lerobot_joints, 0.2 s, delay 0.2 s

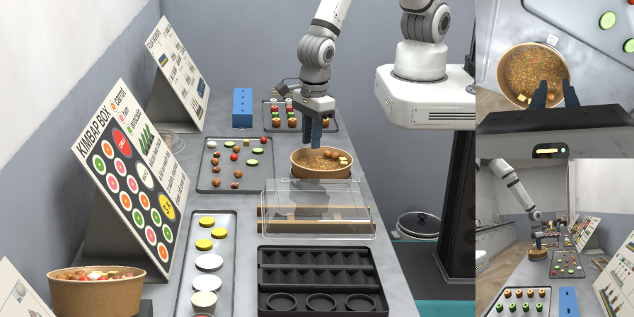R joints -47 37 111 1 32 16, 406 383 90, 1 0 -100, 51 -86 0, 27. Torso joints 539. Base. Camera 558 1808 664, 2 -92 -40, -100 -2 0
{"j1.pos": -46.7, "j2.pos": 36.8, "j3.pos": 110.6, "j4.pos": 0.8, "j5.pos": 31.6, "j6.pos": 15.5, "grip.pos": 24, "t1.pos": 539.1, "forward.pos": 0.0, "left.pos": 0.0, "turn_left.pos": 0.0}

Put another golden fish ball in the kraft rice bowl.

{"j1.pos": -40.3, "j2.pos": 46.7, "j3.pos": 89.7, "j4.pos": 0.8, "j5.pos": 42.7, "j6.pos": 6.7, "grip.pos": 27, "t1.pos": 539.1, "forward.pos": -0.1, "left.pos": 0.0, "turn_left.pos": 0.0}
